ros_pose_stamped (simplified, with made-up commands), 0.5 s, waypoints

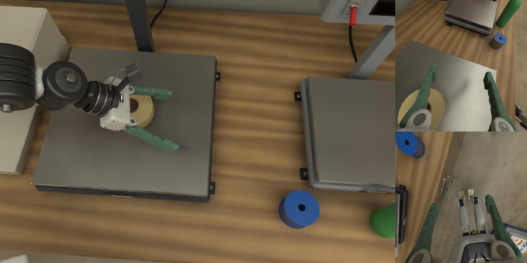R 430 50 230, 0 0 -100, 0 -100 0, 124. L 441 532 171, 67 -23 -71, -32 -95 0, 124. Camera 359 220 799, 19 37 -91, 89 -45 0
right_pose: {position: {x: 0.4305, y: 0.0496, z: 0.2300}, orientation: {x: 1.000, y: 0.000, z: 0.001, w: 0.000}}
right_gripper: {position: 0.1240}
left_pose: {position: {x: 0.4411, y: 0.5322, z: 0.1707}, orientation: {x: 0.912, y: -0.151, z: 0.377, w: 0.063}}
left_gripper: {position: 0.1240}

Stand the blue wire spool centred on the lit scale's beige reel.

right_pose: {position: {x: 0.4308, y: 0.0496, z: 0.2300}, orientation: {x: 1.000, y: 0.000, z: 0.001, w: 0.000}}
left_pose: {position: {x: 0.4940, y: 0.4331, z: 0.1632}, orientation: {x: 0.911, y: -0.151, z: 0.379, w: 0.064}}
left_gripper: {position: 0.1185}
